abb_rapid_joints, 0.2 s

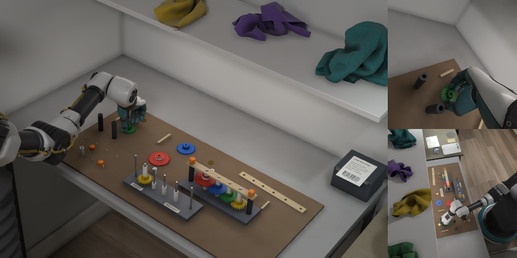R joints 50 -9 50 3 -61 -16, 688 -106 31, 0 0 -100, 94 34 0, 31, tips 15 24 124, 21 69 125, 4 70 125, -13 70 122, -27 72 109. Torso joints 308. Base. Camera -702 -1038 1263, 72 36 -60, 48 -88 5
MoveAbsJ [49.8,-9.3,50.5,2.9,-61.2,-15.9], vmax, fine, tool0;
g_MoveTo 30.6;
Set_thumb [15.2,23.9,124.0];
Set_index [21.4,69.4,125.2];
Set_middle [3.8,69.7,125.4];
Set_ring [-12.6,70.3,121.8];
Set_little [-27.3,72.2,109.1];
Set_torso [307.6];
Set_base [0.0,0.0,0.0];

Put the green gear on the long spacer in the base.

MoveAbsJ [49.7,-9.2,50.0,2.9,-60.5,-16.0], vmax, fine, tool0;
Set_thumb [15.3,24.3,124.1];
Set_middle [3.8,70.4,125.4];
Set_ring [-12.5,70.7,121.8];
Set_little [-27.9,71.9,108.9];
Set_base [0.1,0.0,0.0];
